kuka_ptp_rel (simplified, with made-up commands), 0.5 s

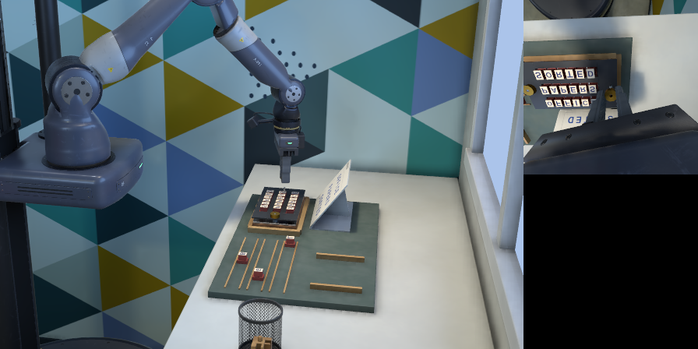R joints -29 59 77 0 44 -166, 503 246 89, -1 -1 -100, -26 96 -1, 20. Torso joints 531. Base. Camera 736 -1555 785, -15 92 -36, 99 17 2

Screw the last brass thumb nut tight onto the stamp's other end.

PTP_REL {A1 -0.01, A2 1.48, A3 -0.24, A4 -0.01, A5 -1.24, A6 0.02}
GRIP(10.9)
